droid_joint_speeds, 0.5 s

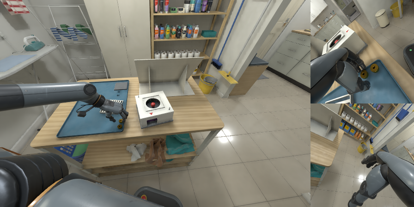R joints 7 81 52 103 -94 112 -172, 381 -419 371, 1 0 -100, 100 1 1, 96, tips 17 -13 122, 29 106 123, 6 107 125, -18 107 121. L joints 111 113 -130 130 125 -41 -58, 412 307 33, 0 0 -100, -37 93 0, 34, tips 17 -21 123, 26 -72 124, 6 -72 124, -13 -40 67. Torso joints 594. Base. Head 15 45. Camera 129 20 511, 68 18 -71, 25 -97 0

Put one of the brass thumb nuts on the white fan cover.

[0.00, 0.00, -0.01, 0.00, 0.00, 0.00, 0.00, 0.00, 0.000, 0.000, 0.000, 0.000, 0.000, 0.000, 0.000, 0.000, 0.000, 0.000, 0.000, 0.000, -0.03, 0.06, 0.00, -0.04, 0.04, -0.05, -0.11, 0.64, 0.000, 0.000, 0.000, 0.000, 0.000, 0.000, 0.000, 0.000, 0.000, 0.000, 0.000, 0.000, 0.000, 0.000, 0.000, 0.000, 0.00, 0.00]
